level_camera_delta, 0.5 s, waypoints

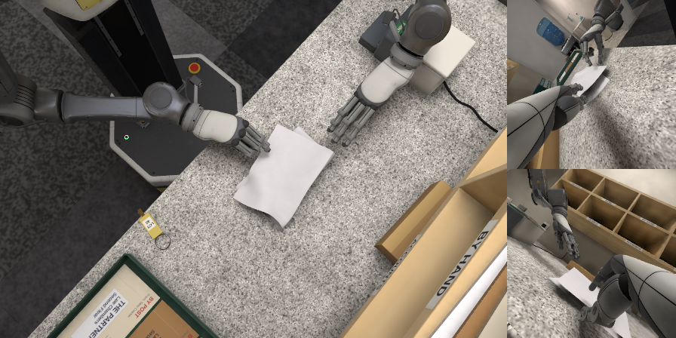R 5 915 267, 63 72 -29, 65 -70 -30, 20, tips 14 25 134, 17 76 135, 6 47 80, -11 43 71. L 257 895 343, 14 96 -23, 78 4 62, 39, tips 30 -105 101, 29 -155 104, 5 -165 110, -19 -156 105. Camera 953, -1 97 23, 100 1 0

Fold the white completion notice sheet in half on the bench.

R528502487500500500501t500500500i500500500m500500500r500501499 L500500500500500500499t500500500m500500501r500500500
